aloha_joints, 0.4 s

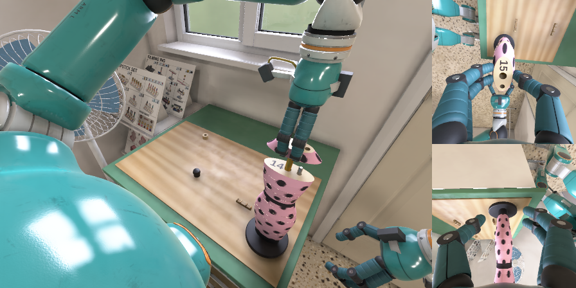R joints 73 81 -57 113 -66 62 29, 428 -180 123, -10 55 -83, -98 -19 0, 64, tips 0 -41 145, 12 40 147, -12 40 147. L joints 142 43 -85 96 -57 87 93, 409 -28 346, -1 -1 -100, 98 18 -1, 29, tips 0 22 145, 12 -24 146, -12 -24 146. Torso joints 412. Base. Camera 118 -119 564, 55 55 -63, 71 -71 -1
[2.486, 0.743, -1.492, 1.680, -1.002, 1.520, 1.618, 0.23, 0.000, 0.022, 0.145, 0.012, -0.024, 0.146, -0.012, -0.024, 0.146, 1.267, 1.414, -0.992, 1.975, -1.160, 1.075, 0.515, 0.51, 0.000, -0.041, 0.145, 0.012, 0.040, 0.147, -0.012, 0.040, 0.147, 0.412, 0.000, 0.000, 0.000]

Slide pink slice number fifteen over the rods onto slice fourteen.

[2.441, 0.738, -1.515, 1.733, -1.049, 1.460, 1.646, 0.12, 0.000, -0.002, 0.134, 0.012, -0.005, 0.140, -0.012, -0.005, 0.140, 1.267, 1.414, -0.992, 1.975, -1.160, 1.075, 0.515, 0.51, 0.000, -0.041, 0.145, 0.012, 0.040, 0.147, -0.012, 0.040, 0.147, 0.412, 0.000, 0.000, 0.000]
